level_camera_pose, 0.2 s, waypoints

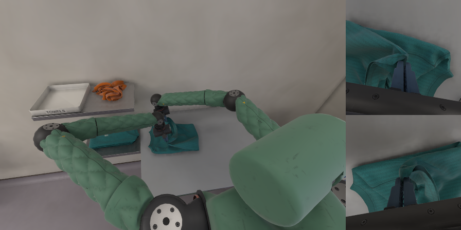R -45 860 883, 26 96 4, 96 -26 11, 4. L -32 858 694, 26 97 3, -96 26 -11, 2. Base. Camera 966, 1 67 74, 100 -2 0
R489715471526596504596474511004 L492715423526597503404526489002 B500500500

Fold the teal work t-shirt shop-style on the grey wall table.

R487717471527596504596473510001 L491716423526596503404526489001
